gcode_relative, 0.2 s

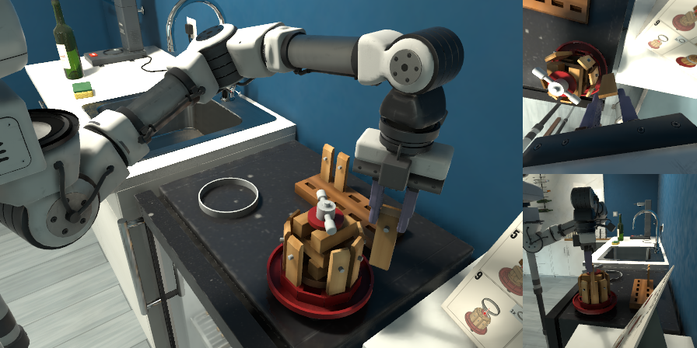R 597 -307 217, 0 0 -100, 32 -95 0, 29. Base. Camera 174 -510 568, 56 63 -54, 75 -67 0

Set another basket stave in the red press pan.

G91 G1 X-42.9 Y10.4 Z10.1 A-0.1 B-0.4 C4.6 S17.8
